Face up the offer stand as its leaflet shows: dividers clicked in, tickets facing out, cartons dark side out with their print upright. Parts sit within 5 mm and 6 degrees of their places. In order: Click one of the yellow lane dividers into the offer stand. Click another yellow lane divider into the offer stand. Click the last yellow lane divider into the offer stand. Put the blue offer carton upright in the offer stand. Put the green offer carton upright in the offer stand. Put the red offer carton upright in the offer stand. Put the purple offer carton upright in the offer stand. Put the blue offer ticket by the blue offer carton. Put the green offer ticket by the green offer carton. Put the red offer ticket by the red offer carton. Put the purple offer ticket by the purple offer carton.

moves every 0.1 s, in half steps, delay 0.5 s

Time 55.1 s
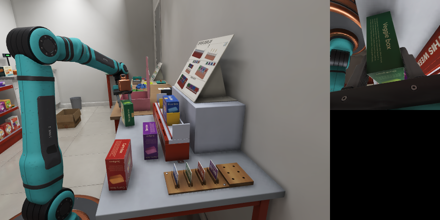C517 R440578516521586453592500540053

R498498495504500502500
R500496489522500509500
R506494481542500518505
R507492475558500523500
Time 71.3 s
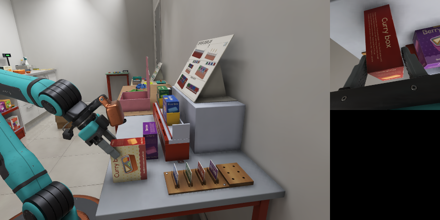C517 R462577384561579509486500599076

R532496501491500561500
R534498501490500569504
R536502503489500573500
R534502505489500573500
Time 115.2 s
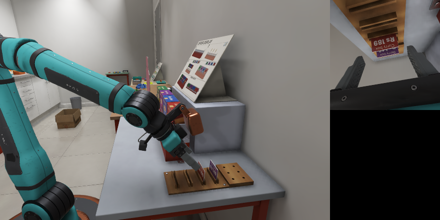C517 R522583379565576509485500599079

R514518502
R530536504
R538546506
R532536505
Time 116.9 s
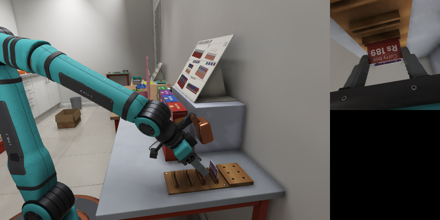C517 R530589380565575509485500599059

R393438567501498496500
R402452581503498496500
R412466592503500496500
R436490604503500496500
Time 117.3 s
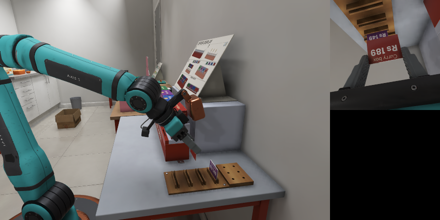C517 R519570387566575509486500599059

R460512607
R489532604503498496500
R507542594
R516542571
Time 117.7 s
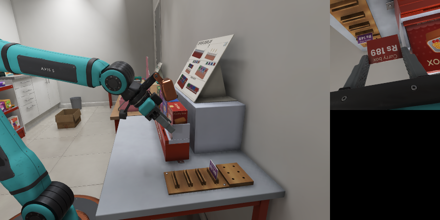C517 R501560401568573510486500599059

R519532547
R515520524
R507508509500500498500
hold
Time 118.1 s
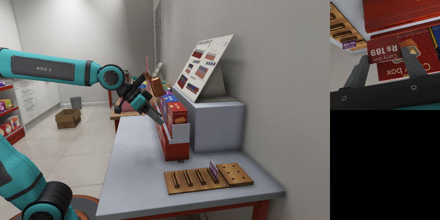C517 R497563417570571510486500599059

R498498500
hold
hold
R498506500
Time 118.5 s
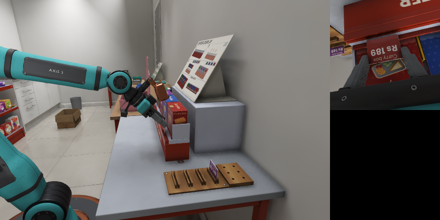C517 R500569425570571511485500599059

R498514500500500502500
R498522500
R500524500
R500520500
R498516500
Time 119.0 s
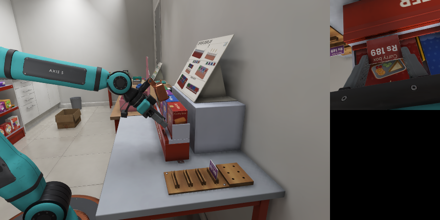C517 R500569425570570510485500599059

hold
hold
hold
hold
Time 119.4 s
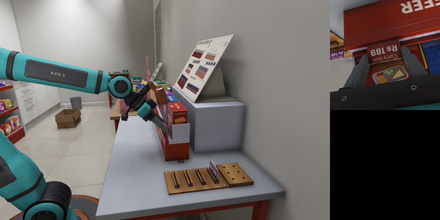C517 R500574425570571510485500599059

R500500502500500500514
hold
hold
hold
R486486498
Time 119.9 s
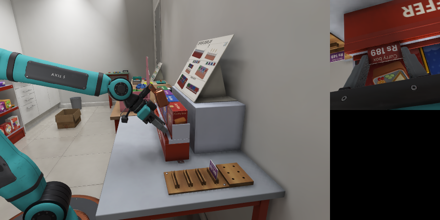C517 R500575425570571510485500599059

R467464493
R451450479
R452452458500500502500
R465466436500500502503
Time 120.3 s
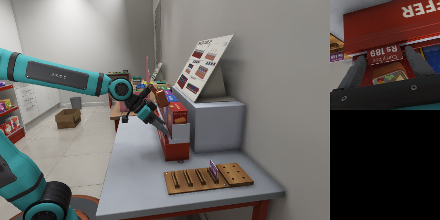C517 R500575425570571510485500599073

R481482420499500504500
R495494410
R502502405497500504500
R519508404497502504500
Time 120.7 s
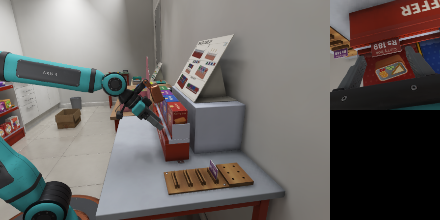C517 R494569423570571510485500599073

R543518403
R570528410499502504503
R593538421
R608544439497500504500
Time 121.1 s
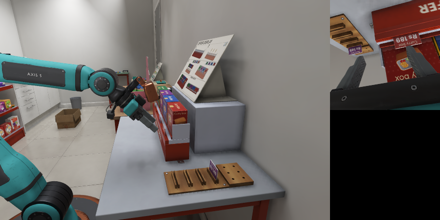C517 R491566406568572511485500599076

R616548455
R616546467
R609542472500502500500
R590534479500502500500
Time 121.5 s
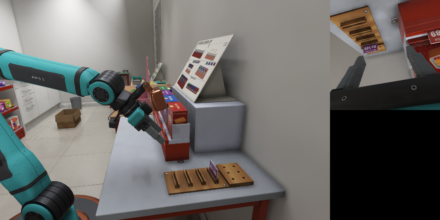C517 R501570390567574511485499599079

R567526486
R540514492
R519506497
hold
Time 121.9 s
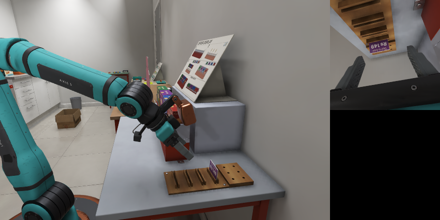C517 R520578383566575510485500599079

R498496500500500500500
hold
R498498500
R508508501
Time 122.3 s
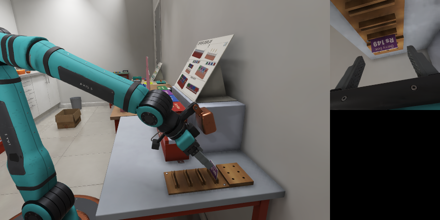C517 R532583381565575510486500599079

R526528504
R536540505500500498500
R536542505
R524528503
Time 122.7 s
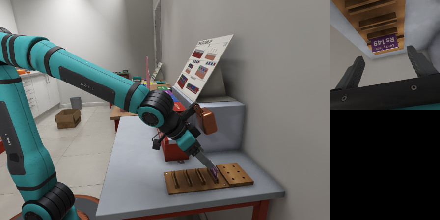C517 R532583381565575510486500599079

R514518502
R508508501500498500476
hold
hold
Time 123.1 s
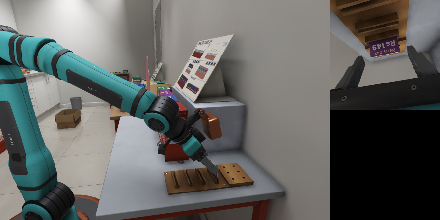C517 R537588381566575510486500599079

R498498502
hold
R498498502500500498494
R498480500
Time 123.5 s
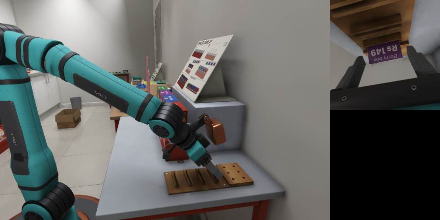C517 R540592381566575510485500599066

R500450500
R491420505500500502500
R472404514
R441406525499498504500
R411420539499496506500
R392434546501496508500
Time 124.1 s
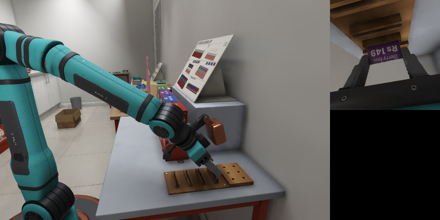C517 R540590382566574510485500599059

R382442550503496509500
R381446555503496509500
R384450563501496508500
R389456574500496510500
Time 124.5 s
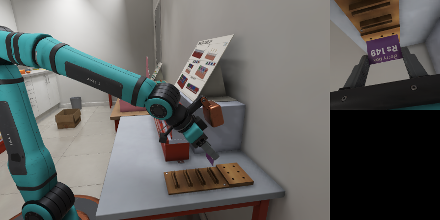C517 R536576384565575510485500599059

R395464584498496510500
R407476594498498510500
R420486601498498508500
R434494601499498506500
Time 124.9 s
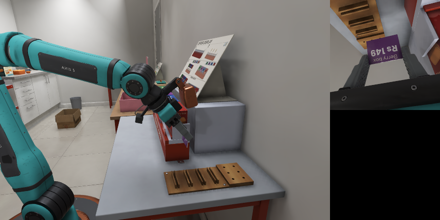C517 R513564394561578512482498598059

R444496599499498504500
R449498596497498504500
R451498594
R451500592500500500500
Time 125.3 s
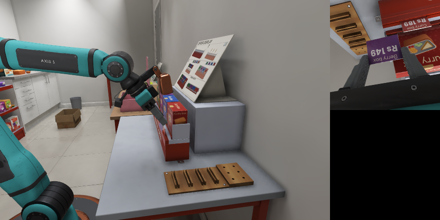C517 R494558410556582512481499598059

R454500591500500498500
R456500591499500496500
R456500593499500496500
R461502600499502494500
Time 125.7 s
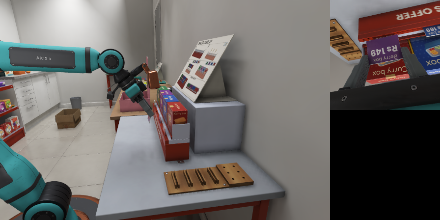C517 R484557427554583510481501598059

R469504610501502492500
R489510620502502490500
R512516628504502489500
R539524630506502487500
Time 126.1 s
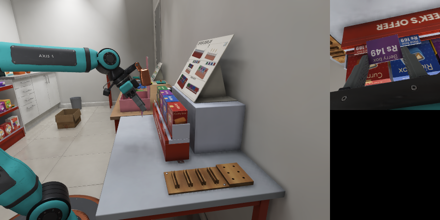C517 R477557441556582509481502598059

R561528625507502485500
R569532612506500485500
R568536597506500487500
R558538575
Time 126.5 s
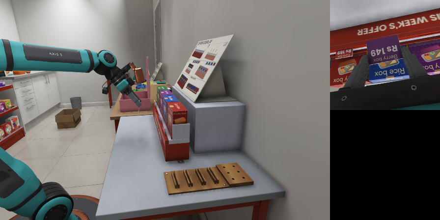C517 R471558462561579508484503599059

R541532551
R524522528
hold
hold
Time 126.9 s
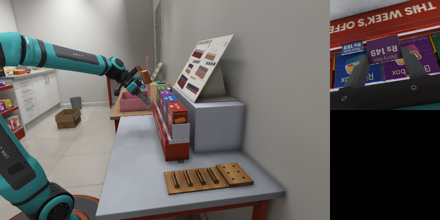C517 R482563484568573509485501599059

R498498500
R498498500500500498500
hold
hold
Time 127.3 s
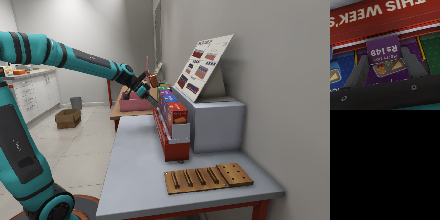C517 R489569493569571510485500599059

hold
hold
hold
R498496498
hold
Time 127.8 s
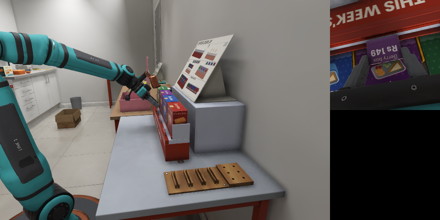C517 R490569493570571510485500599059

hold
hold
R496506497
R496514497500500498500
R496522497
R498524498
R498522498
R498516500
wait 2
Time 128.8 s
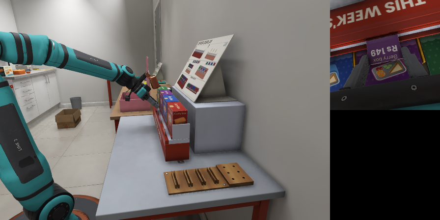C517 R489570493570570510485500599059

hold
R498500498500500500514
hold
hold
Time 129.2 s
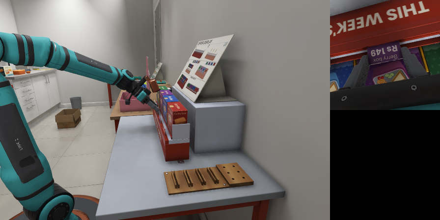C517 R489575493571570510485500599059

hold
R484482496
R461458492
R433434486502500502505
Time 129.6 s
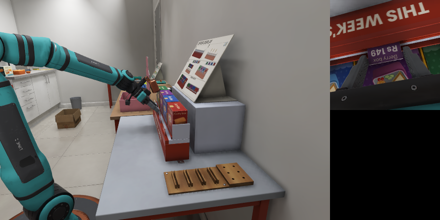C517 R489575493571570510485500599073

R416420479501500504500
R405414470499500510514
R397412458498500516500
R396414452497500520513
R398416451497500522500
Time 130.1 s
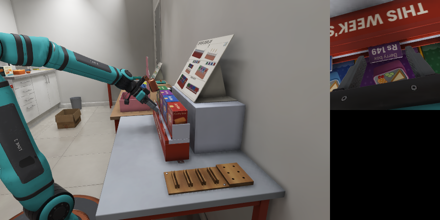C517 R485571492571570510485500599073

R411430457497500520505
R430446467498500516500
R457466479
R479484493
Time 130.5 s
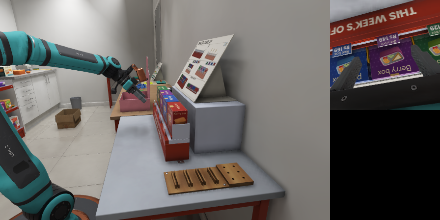C517 R468556487566574510485500599102

R492494497498500502500
hold
hold
hold
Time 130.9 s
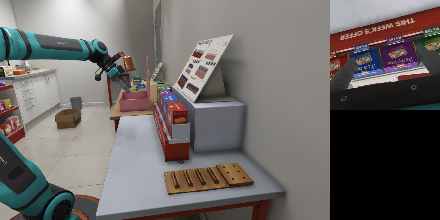C517 R454545480558581509485499599110

hold
R498498502
R497500504
hold
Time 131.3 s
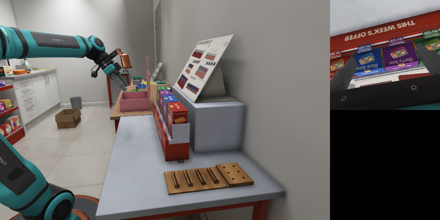C517 R452543478557582508485500599110

hold
R498498500
hold
hold
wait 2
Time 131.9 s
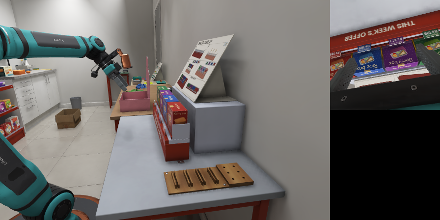C517 R452543479557582508485500599110

hold
hold
hold
hold
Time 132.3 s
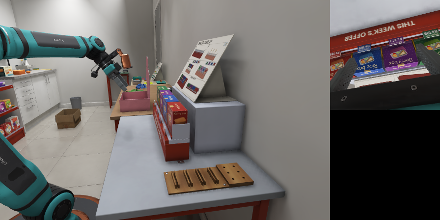C517 R452543479557582508485500599110

hold
hold
hold
hold
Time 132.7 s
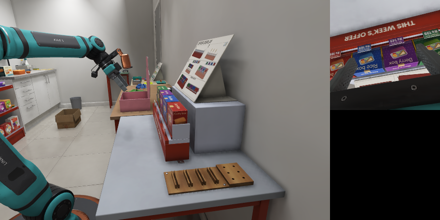C517 R452543479557582508485500599110

done
